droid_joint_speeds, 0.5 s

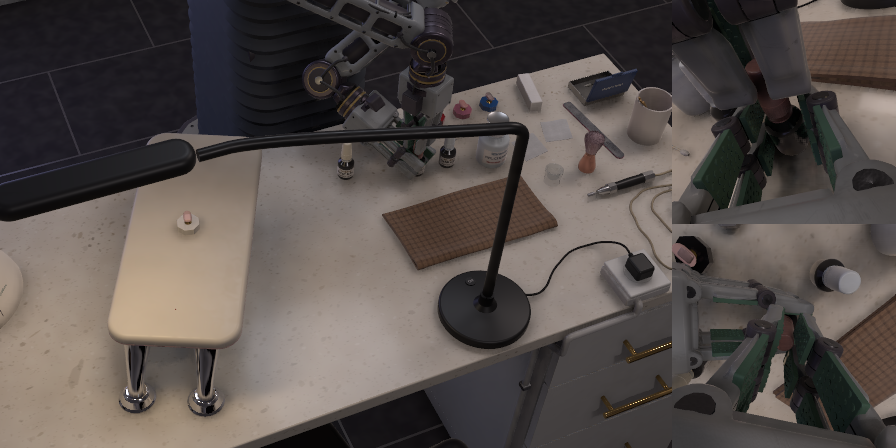R joints 106 4 -122 79 113 -64 127, 574 65 850, 0 1 -100, 89 46 1, 12. L joints 90 4 -131 98 37 -101 -37, 574 64 792, 77 49 -40, 54 -84 1, 29. Torso joints 291. Camera 1794 -678 2183, -60 29 -74, 40 92 3

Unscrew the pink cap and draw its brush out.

[-0.42, 0.17, 0.56, 0.00, -0.58, -0.40, -1.47, 1.00, 0.00, 0.00, 0.00, 0.00, 0.00, 0.00, 0.00, 1.00, 0.000]
